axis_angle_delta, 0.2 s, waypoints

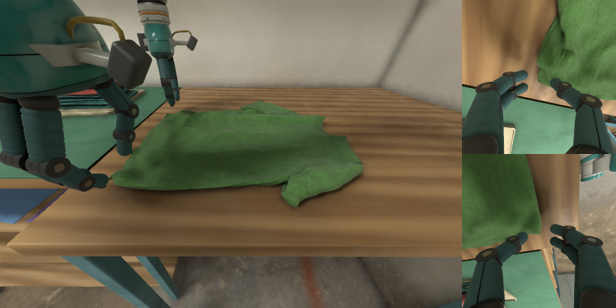R 340 154 54, 9 13 -99, -98 21 -7, 36, tips 0 -27 145, 12 26 146, -12 26 146. L 607 158 55, -6 -2 -100, -96 -26 6, 35, tips 0 27 146, 12 -26 147, -12 -26 146. Base. Head 0 36. Camera 189 0 169, 81 0 -58, 0 -100 0

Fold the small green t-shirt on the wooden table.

right position: 0.0 0.0 -1.9; rotation: -0.40 -0.48 0.78 2.5; gripper: 3.6; thumb: 0.0 0.0 0.0; index: 0.0 0.0 0.0; middle: 0.0 0.0 0.0
left position: 0.0 -0.2 -2.0; rotation: -0.14 0.76 -0.64 4.3; gripper: 3.6; thumb: 0.0 0.0 -0.1; index: 0.0 0.1 0.0; middle: 0.0 0.0 0.0
base: 0.0 0.0 0.0
head: 0.1 -0.1
